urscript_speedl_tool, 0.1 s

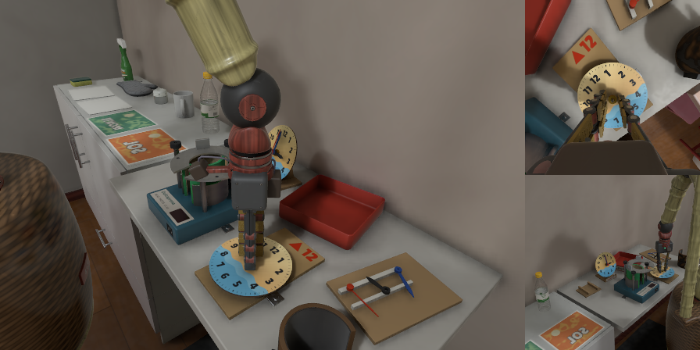R -12 401 432, 0 100 0, -1 0 -100, 23. Camera 452, 1 49 87, 100 -2 0

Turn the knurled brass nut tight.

speedl(in_tool([0.000, 0.000, 0.000, -0.02, -0.02, -2.08]), a=5)
rq_move(210)
